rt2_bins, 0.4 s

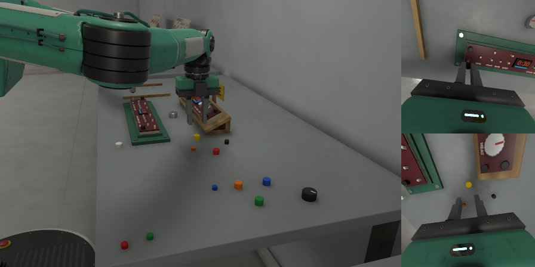R 608 -185 871, 0 0 -100, 100 -1 0, 31. L 464 197 878, 0 0 -100, 0 -100 0, 12. Base. Camera 374 -1029 1179, 26 89 -37, 96 -28 0

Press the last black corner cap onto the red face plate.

0 181 106 112 128 128 128 183 128 128 128 128 128 128 255 128 128 128
